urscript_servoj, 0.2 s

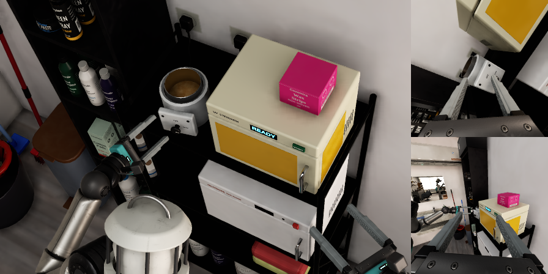R joints 33 50 2 116 -56 68 -24, 374 -117 327, 22 97 -7, 96 -23 -16, 80. L joints -32 29 44 130 51 -37 123, 375 428 113, 97 12 -22, -10 -62 -78, 55. Torso joints 480. Camera -64 -382 1445, 32 44 -84, 68 -72 -12
servoj([0.5708, 0.8659, 0.0402, 2.0191, -0.9851, 1.1839, -0.4241]) # right
rq_move(0) # right
servoj([-0.5576, 0.5088, 0.7660, 2.2646, 0.8878, -0.6377, 2.1478]) # left
rq_move(80) # left
set_torso([0.480])

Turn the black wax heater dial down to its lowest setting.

servoj([-0.5315, 0.4452, 0.7019, 2.2806, 0.6995, -0.6107, 2.0940]) # left
rq_move(89) # left
